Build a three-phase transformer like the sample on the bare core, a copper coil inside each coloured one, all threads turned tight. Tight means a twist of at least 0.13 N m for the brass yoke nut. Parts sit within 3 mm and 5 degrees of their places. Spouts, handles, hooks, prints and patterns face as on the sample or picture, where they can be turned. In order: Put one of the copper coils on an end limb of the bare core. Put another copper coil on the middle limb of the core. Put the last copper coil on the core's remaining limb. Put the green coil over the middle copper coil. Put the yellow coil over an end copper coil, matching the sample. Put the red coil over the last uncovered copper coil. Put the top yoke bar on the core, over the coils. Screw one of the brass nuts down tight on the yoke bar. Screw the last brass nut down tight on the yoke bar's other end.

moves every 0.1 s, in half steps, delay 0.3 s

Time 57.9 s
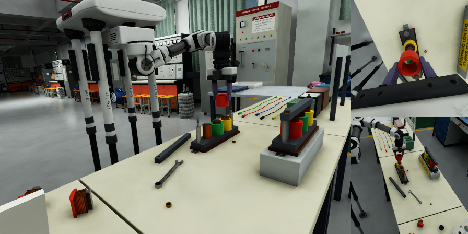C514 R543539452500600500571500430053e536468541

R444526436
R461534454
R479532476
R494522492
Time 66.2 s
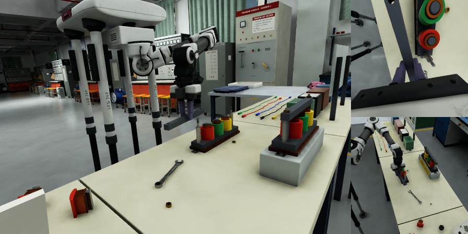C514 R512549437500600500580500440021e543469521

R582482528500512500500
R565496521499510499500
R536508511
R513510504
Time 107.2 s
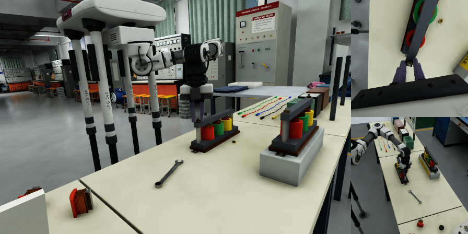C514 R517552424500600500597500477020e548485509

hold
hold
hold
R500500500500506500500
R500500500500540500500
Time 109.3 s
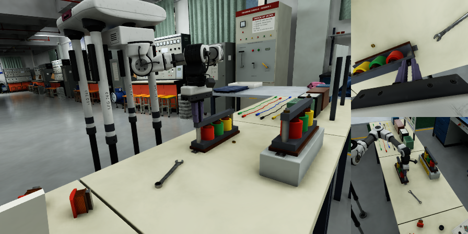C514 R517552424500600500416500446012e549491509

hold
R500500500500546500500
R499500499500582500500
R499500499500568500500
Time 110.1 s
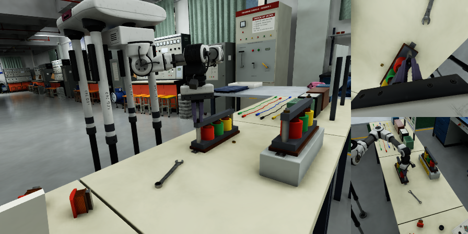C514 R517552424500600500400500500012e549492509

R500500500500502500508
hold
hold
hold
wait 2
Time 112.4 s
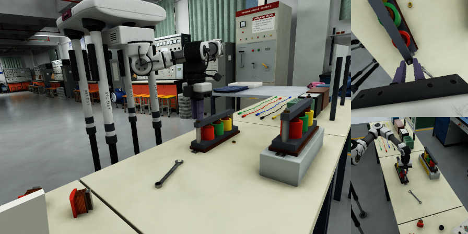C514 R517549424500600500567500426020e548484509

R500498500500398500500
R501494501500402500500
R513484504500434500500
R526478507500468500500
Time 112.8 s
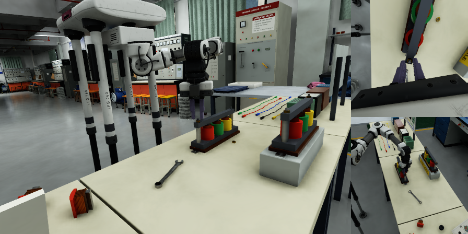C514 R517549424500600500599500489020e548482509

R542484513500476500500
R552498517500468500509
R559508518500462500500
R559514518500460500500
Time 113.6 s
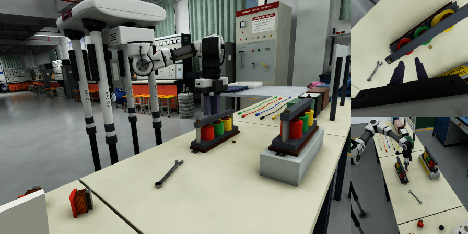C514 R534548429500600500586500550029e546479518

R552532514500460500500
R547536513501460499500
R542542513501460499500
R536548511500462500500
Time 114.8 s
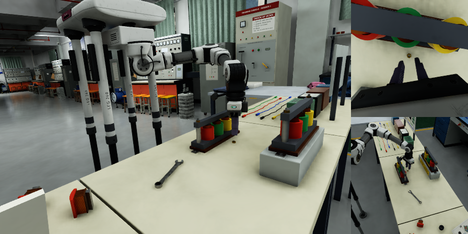C514 R554570435500600500537500593029e547489523

hold
R500514500501502499500
R500528500
R500538500
R501538499
R500528500
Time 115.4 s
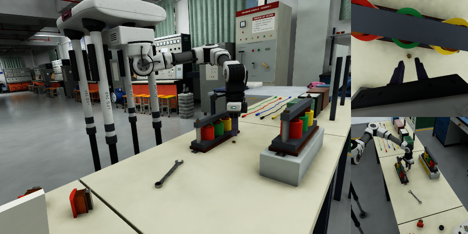C514 R554572435500600500537500593029e547490522

R500516500
hold
R500502500
hold
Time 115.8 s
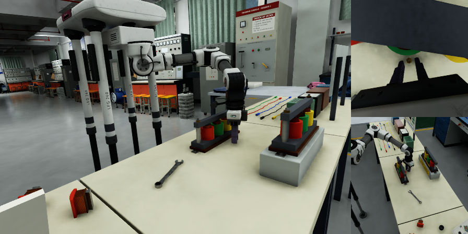C514 R554578435500600500537500593029e548493522

hold
R500500500500500500472
hold
hold
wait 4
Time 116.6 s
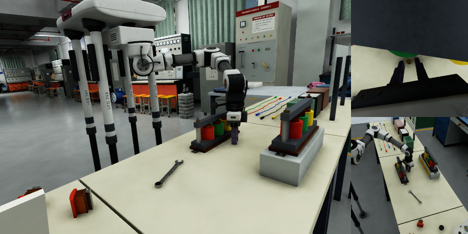C514 R554579435500600500537500593026e548494522

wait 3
R500484500
R500468503
R502452507500494500500
R501446511500484500500e494476519
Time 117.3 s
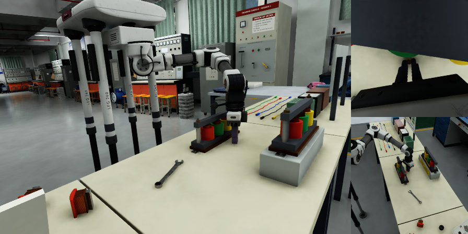C514 R554579435500600500537500593012e548493522

R502446515500474500500
R502450518500466500500
R504452522501464501500
R506456527501464501500
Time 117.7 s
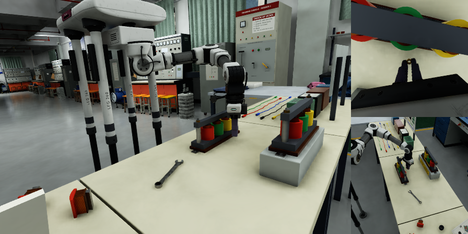C514 R554569436501600500530500595012e546488525

R506458529500464500500
R506460532500462500500
R506464535500462500500
R508466539500464500500
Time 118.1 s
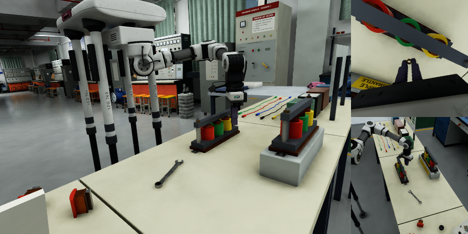C514 R555559441500600500505500600012e544482531

R506468541500464500500
R508470542500464500500
R507472544500462500500
R508472545500462500500
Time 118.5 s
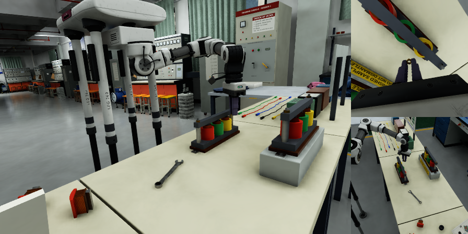C514 R556552449501600500479500598012e540476538

R508472545500464500500
R508474545501464501500
R507478544501464501500
R506484541500466500500e476492535
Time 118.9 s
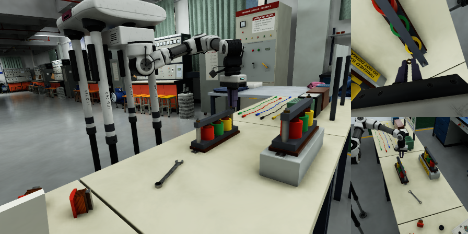C514 R558546457501600500456500590012e536473544

R506496527500478500500
R503508511500486500500
R500512500500462500500
R497508500500426500500
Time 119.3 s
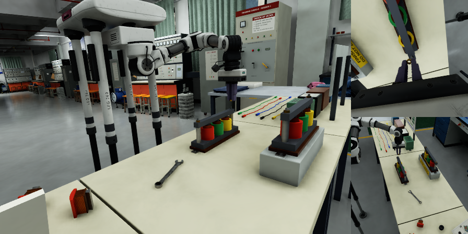C514 R559542467501600500433500574012e531470552

R497502503500408500500
R499502501500410500500e496490502
R499502501500442500500
R499500499500476500500
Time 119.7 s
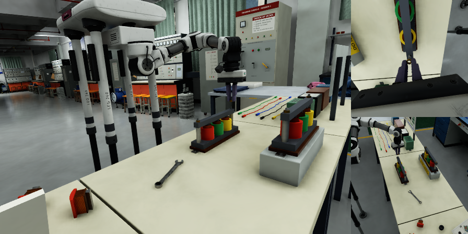C514 R559543467500600500411500546012e530466551

hold
hold
hold
R500508500500492500500
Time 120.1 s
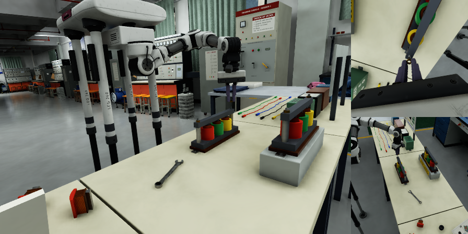C514 R559543468500600500401500513012e530466551

R500516500500484500500
R500520500499482499500
R500520500499484499500
R499516501500488500500
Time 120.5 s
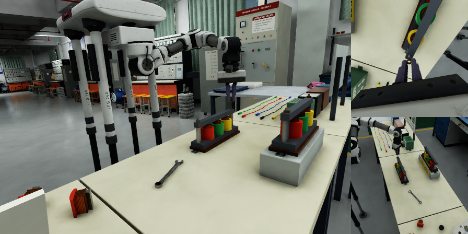C514 R559544468500600501400500509012e530466551

R500510500
R500508500
R500508500
R500508500
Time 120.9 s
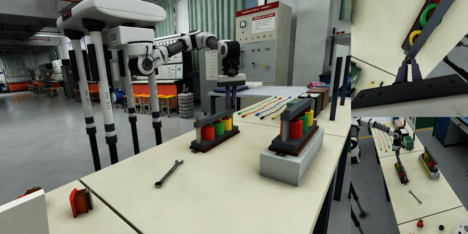C514 R559548468501600500400501500012e530467551

R500508500
R500508500
R500506500
R500504500
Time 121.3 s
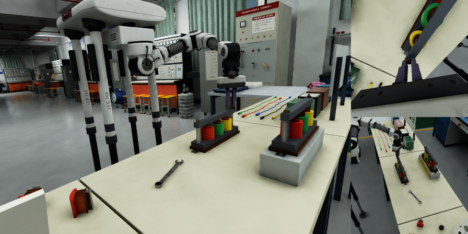C514 R559550468501600500400501499012e531468551

R501504499
hold
hold
R503504500500546500500e503520508
R504504498500592500500
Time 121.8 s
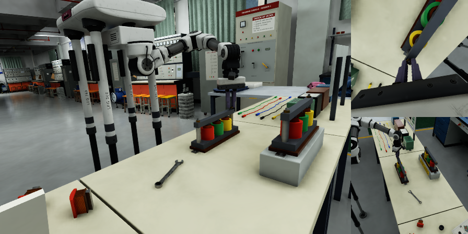C514 R559550468500600500400500499012e531468551

R504504498500616500500
R503504497500618500500
R503504497500618500500
R503504497500618500500
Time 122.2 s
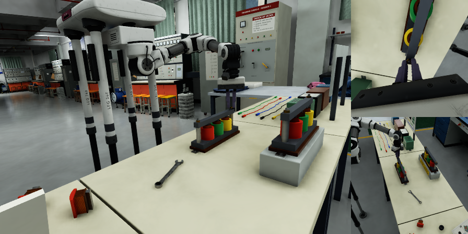C514 R559550468501600500412500548012e532472552

R501504496500620500500
R501504496500620500500e506530503
R501504496500618500500
R498504496500618500500
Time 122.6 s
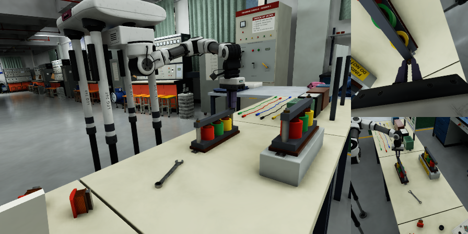C514 R560551467501600500467500594012e533476552

R498504496500618500500
R498504496500618500500
R497504497500618500500
R497504497500620500500
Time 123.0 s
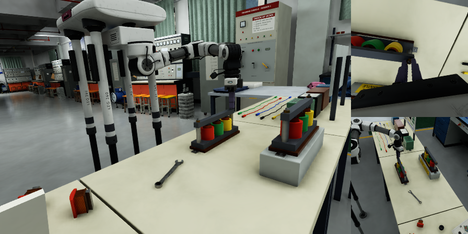C514 R560551466500600500548500588012e533480553

R497504497500620500500
R497504500500618500500
R497502500500618500500
R497502500501618499500
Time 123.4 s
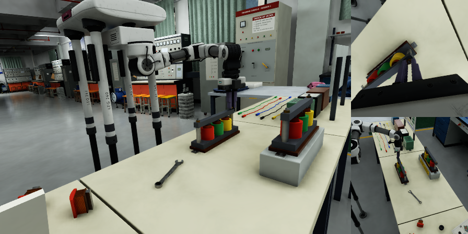C514 R559551466500600500597500523012e534483553

R499502501500618500500
R499502501500618500500
R499502501500620500500e500522506
R500502503500620500500
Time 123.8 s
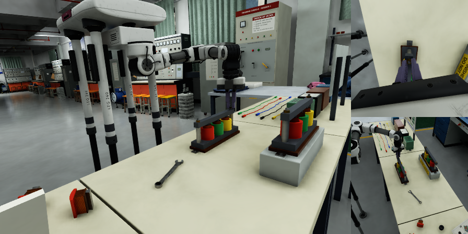C514 R558551466500600500583500444012e534486553

R500502503500618500500
R500502503500618500500
R501502501500618500500
R503502503500618500500
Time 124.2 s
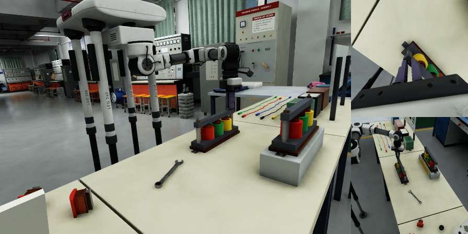C514 R558551467500600500504500400012e534490554

R503502503500620500500
R504502501500612500500
R503502500500572500500
hold
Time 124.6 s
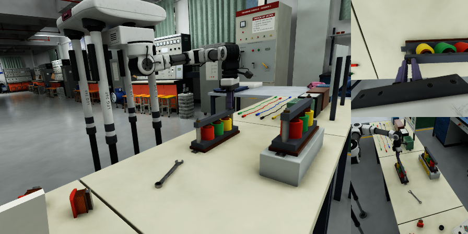C514 R558551467500600500428500431012e534491555

hold
hold
R501502499500500500510
R501502499500500500508
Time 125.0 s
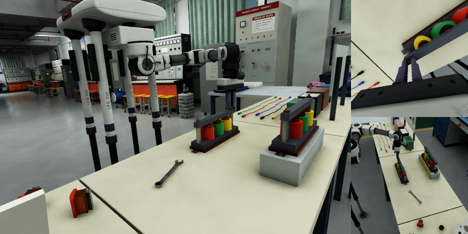C514 R559551468500600500410500457012e534492555

hold
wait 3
R497500500500474500500
R497500500500432500500
R499500499499400499500
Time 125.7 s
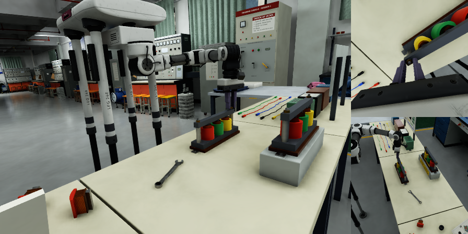C514 R559551467500600500410500457020e534492555

R498500496499388499500e500498500
R498498496500388500500
R500500497500388500500
R500500497500386500500
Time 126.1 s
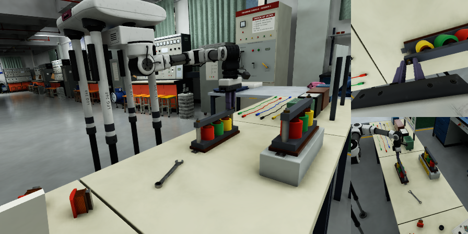C514 R558551467501600500442500419020e534491555

R500500497499386501500
R501500496499386501500
R503500497500388500500
R501500499500388500500
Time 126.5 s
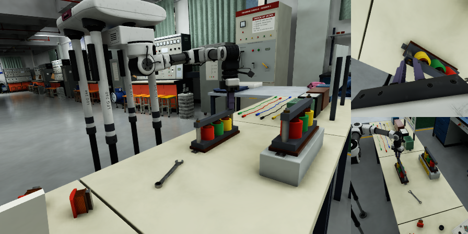C514 R558551466501600500518500402020e534489554

R501500499500388500500
R503500500500386500500
R504500498500386500500e501494496
R504500498500386500500
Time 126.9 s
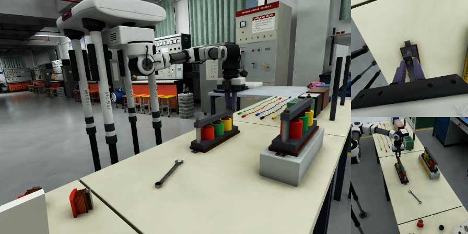C514 R558551466500600500583500445020e534486553

R503500500500388500500
R503498503499388499500
R503500503499386499500
R503500503500386500500
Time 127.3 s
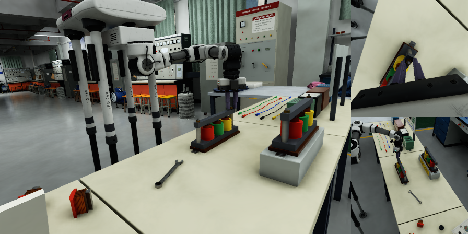C514 R559551466500600500597500522020e534484553

R503500503500386500500
R500500503500388500500
R500500503500388500500
R500500503500388500500
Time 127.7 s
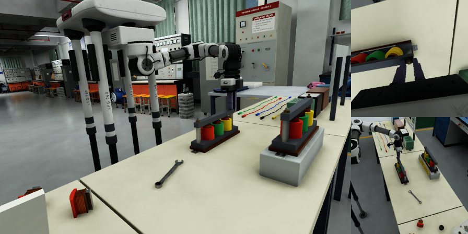C514 R560551466500600500551500586020e534480553

R500500503500386500500e496486502
R499498504500386500500
R497500503500386500500
R499500501500412500500
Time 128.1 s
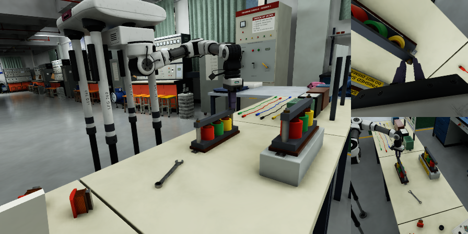C514 R560551467500600500484500599020e533477552

R499500501500454500500
hold
hold
R500500500500502500481
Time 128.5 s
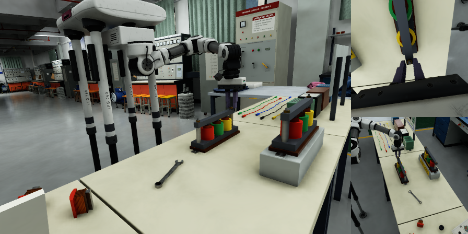C514 R560551467500600500419500558020e532473552

hold
hold
hold
hold
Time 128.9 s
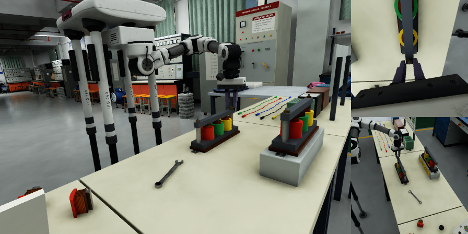C514 R559551467500600500417500556020e532473552

hold
R501500499500524500500
R503500497500566500500
R503500497500600500500
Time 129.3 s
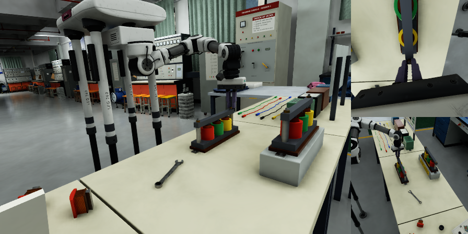C514 R559551468500600500418500557012e532473552

R501500496500612500500
R501500496500614500500
R501500496500614500500e506528503
R500500497500614500500
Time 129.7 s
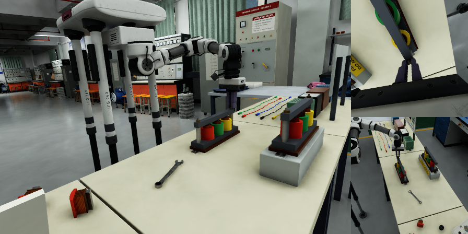C514 R560551467500600500464500593012e533476552

R498500496500614500500
R498500496500614500500
R497500497500614500500
R497500497500614500500
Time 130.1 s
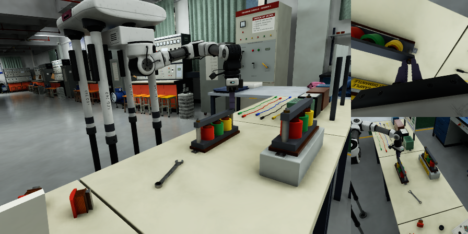C514 R560551466501600500543500590012e534481553

R497500497500614500500
R497500500500614500500
R497500500500614500500
R497500500500614500500
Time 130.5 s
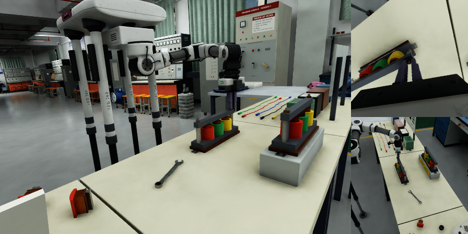C514 R559551466500600500595500531012e534484553

R497500500500614500500
R499500501500614500500
R499500501500614500500e501520501
R499500501501614499500
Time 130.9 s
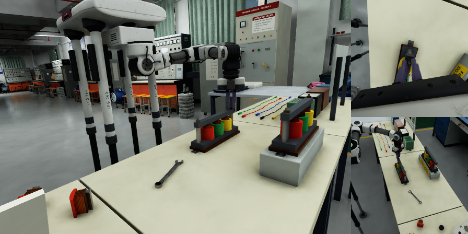C514 R558551466500600500588500452012e534486553

R500500503501614499500
R500500503500616500500
R500500503500616500500
R503500503500614500500
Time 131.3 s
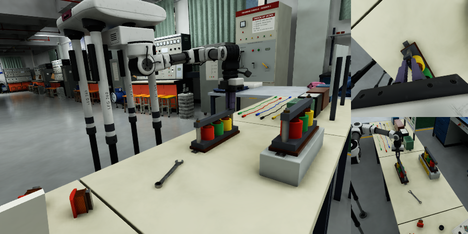C514 R558551467500600500526500403012e534489554

R503500503500614500500
R504500501500614500500
R504500501500614500500
R503500500499590499500
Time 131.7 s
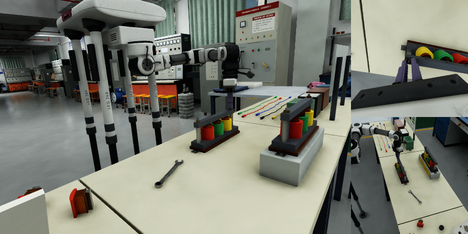C514 R558551467500600500447500415012e534491555

R501500499499546499500
R501500499
hold
R501500499500500500500
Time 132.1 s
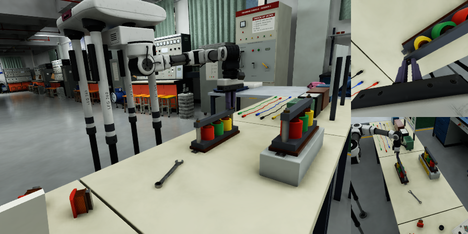C514 R559551468500600500408500460012e534492555

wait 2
R501500499500498500510
R501500499499498499508
hold
R501500499500500500500
hold
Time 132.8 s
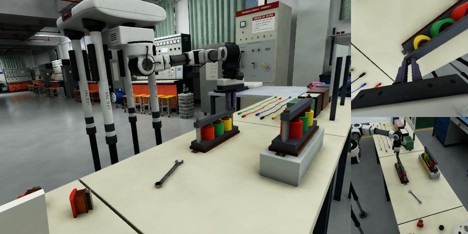C514 R559551468500600500408500461012e534492555

hold
R499500499500474500500
R499500499500432500500
R497500497500400500500e501502499
